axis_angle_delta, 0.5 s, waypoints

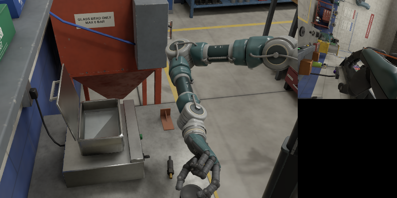R 553 -187 359, 96 4 -26, 5 95 31, 48, tips 15 15 124, 24 78 125, 6 78 125, -10 40 66, -21 39 59. Camera 935 -21 959, -62 -47 -62, -60 80 -1

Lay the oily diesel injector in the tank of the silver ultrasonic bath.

position: -3.3 -3.6 -4.8; rotation: 0.78 0.14 -0.60 32.4; gripper: 4.7; thumb: 0.0 0.0 0.0; index: 0.0 0.0 0.0; middle: 0.0 -0.1 0.0; ring: 0.0 0.0 0.0; little: 0.0 0.0 0.0
